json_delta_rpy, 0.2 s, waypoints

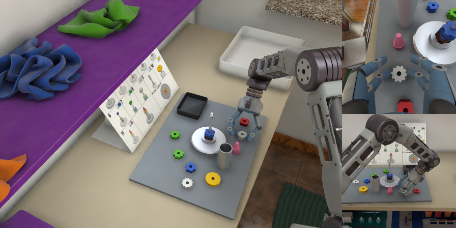R 569 -445 880, 14 59 -79, 97 -24 0, 49, tips 18 -33 147, 18 32 147, -18 26 146, -18 -27 146. Base. Camera 669 422 1821, 14 -69 -71, -98 -19 -1

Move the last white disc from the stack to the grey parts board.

{"arm": {"position": {"x": 0.0, "y": 0.0, "z": 1.0}, "grip": 0.55, "thumb": {"thumb_x": 0.0, "thumb_y": -11.1, "thumb_z": 0.0}, "index": {"index_x": 0.0, "index_y": 12.0, "index_z": 0.0}, "middle": {"middle_x": 0.0, "middle_y": 16.4, "middle_z": 0.5}, "ring": {"ring_x": 0.0, "ring_y": -16.3, "ring_z": 0.6}}, "base": {"forward": 0.0, "left": 0.1, "turn_left": 0.0}}
